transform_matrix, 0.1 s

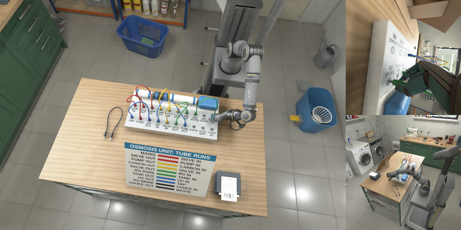R 469 -92 78, -60 -32 -73, 47 -88 0, 1, tips 14 30 104, 14 49 105, 6 37 53. Base. Camera 1065 -273 1191, -45 -5 -89, -14 99 2
matrix: 0.647 0.469 -0.601 0.469 0.343 -0.883 -0.320 -0.092 -0.681 0.001 -0.732 0.078; gripper: 0.001; thumb: 0.014 0.030 0.104; index: 0.014 0.049 0.105; middle: 0.006 0.037 0.053
base: 0.000 0.000 0.000

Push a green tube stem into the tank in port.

matrix: 0.696 0.469 -0.543 0.466 0.371 -0.883 -0.287 -0.091 -0.614 -0.002 -0.789 0.075; gripper: 0.000; thumb: 0.019 0.057 0.091; index: 0.019 0.022 0.090; middle: 0.006 0.038 0.053
